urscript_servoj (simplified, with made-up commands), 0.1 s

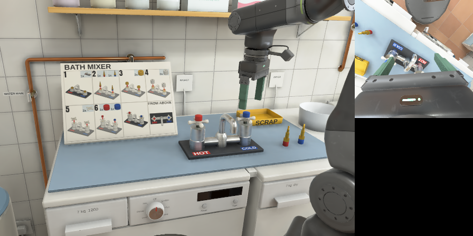R joints 23 9 93 0 78 -23, 365 -199 226, 0 0 -100, 0 100 0, 110. Torso joints 410. Base. Camera 71 589 471, 54 -76 -36, -81 -59 3
servoj([0.3967, 0.1524, 1.6271, 0.0004, 1.3628, -0.3967])
rq_move(0)
set_torso([0.410])
set_base([0.000, 0.000, 0.0000])

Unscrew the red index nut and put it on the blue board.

servoj([0.3591, 0.2127, 1.5829, 0.0010, 1.3468, -0.1498])
rq_move(93)
set_base([0.000, 0.000, 0.0001])
